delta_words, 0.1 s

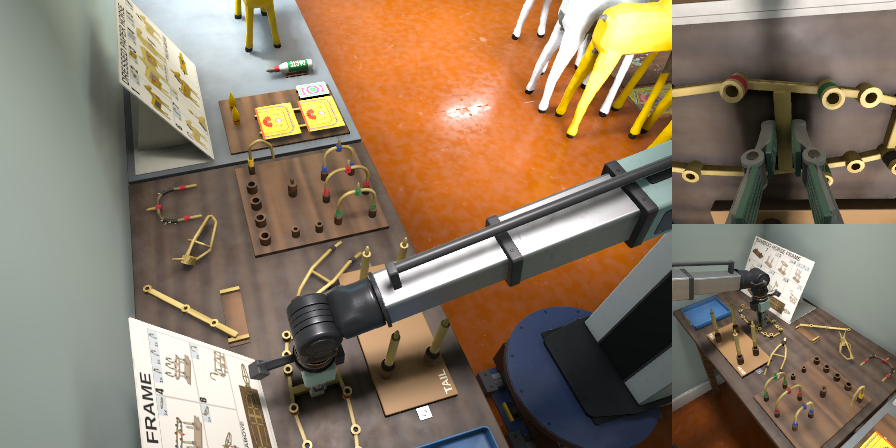R -15 879 327, 0 100 0, -31 0 95, 13. Base. Camera 884, 2 79 62, 100 -3 0

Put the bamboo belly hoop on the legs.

R up 6 tipaway 0 close 13
